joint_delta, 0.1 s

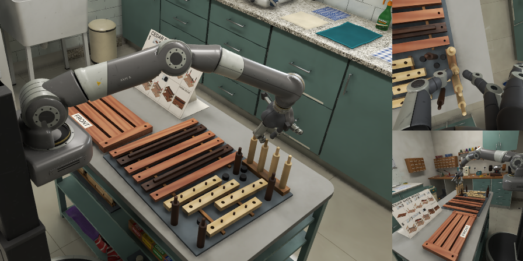R joints 19 69 -25 45 20 85 -53, 771 -284 200, 18 26 -95, 95 -28 11, 22, tips 0 -24 176, 30 122 159, 0 22 178, -30 122 159. Torso joints 873. Base. Camera -329 -988 1131, 57 57 -59, 74 -67 8

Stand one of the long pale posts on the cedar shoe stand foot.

R502512505500508485501501t500500500i500503497m500500500r500503497 B500500500
